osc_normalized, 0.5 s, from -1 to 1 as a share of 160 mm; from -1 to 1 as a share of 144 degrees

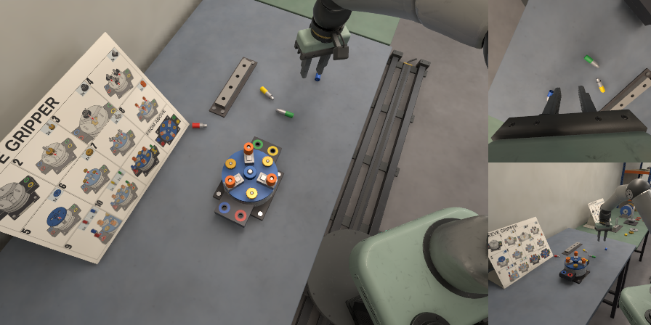R 569 124 122, 0 0 -100, 6 100 0, 34. Base. Camera 155 464 686, 37 -14 -92, -34 -94 1

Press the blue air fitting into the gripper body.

[0.304, -0.424, -0.379, 0.000, 0.001, -0.186, 0.39, 0.000, 0.000, 0.000]
